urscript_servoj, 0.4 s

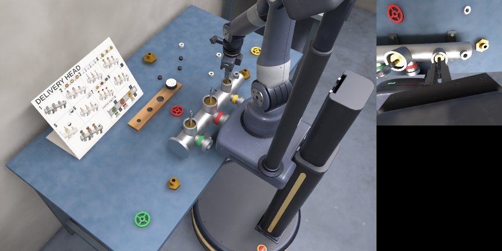R joints 25 15 127 0 38 -40, 285 -107 987, 0 -1 -100, 27 -96 1, 11. Torso joints 578. Base. Camera -166 812 2026, 33 -48 -81, -81 -59 2
servoj([0.4385, 0.2583, 2.2151, -0.0085, 0.6661, -0.7034])
rq_move(229)
set_torso([0.578])
set_base([0.000, 0.000, 0.0000])

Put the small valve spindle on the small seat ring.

servoj([0.4371, 0.2595, 2.2150, -0.0090, 0.6651, -0.7016])
rq_move(176)
